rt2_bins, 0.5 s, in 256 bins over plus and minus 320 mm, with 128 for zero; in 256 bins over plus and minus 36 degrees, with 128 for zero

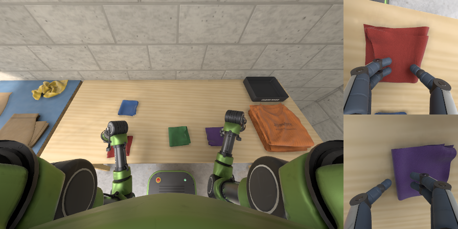R 397 -374 39, 0 7 -100, -1 100 7, 39, tips 0 -28 145, 12 28 146, -12 28 146. L 340 359 43, 0 10 -99, -5 99 10, 39, tips 0 28 146, 12 -28 147, -12 -27 147. Base. Head 0 58. Camera 101 0 772, 53 0 -85, 0 -100 0

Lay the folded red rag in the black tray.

0 128 128 128 128 128 128 176 128 128 128 128 128 128 128 128 128 126 141 127 99 126 126 176 128 128 128 128 128 128 128 128 128 128 128 128 128 128
